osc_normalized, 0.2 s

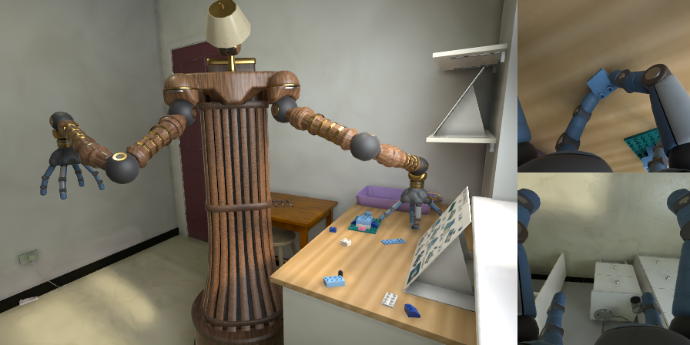R 230 -700 287, 0 0 -100, 98 17 0, 195, tips 0 -110 179, 109 0 179, 0 109 179, -109 0 179. L 239 837 25, 0 0 -100, 93 -37 0, 28, tips 0 24 179, 146 0 158, 0 -23 179, -146 0 158. Base. Camera 1487 -11 566, -98 8 -20, 9 100 -4

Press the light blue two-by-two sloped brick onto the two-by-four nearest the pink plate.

[0.000, 0.000, 0.000, 0.000, 0.000, 0.000, -1.00, 0.000, 0.000, 0.000, 0.000, 0.000, 0.000, 0.000, 0.000, 0.000, 0.000, 0.000, 0.000, 0.000, 0.000, 0.000, 0.000, 0.000, 0.000, 0.89, 0.000, -0.098, -0.060, -0.025, 0.000, 0.019, 0.000, 0.132, -0.096, 0.046, 0.000, 0.039, 0.000, 0.000, 0.000]
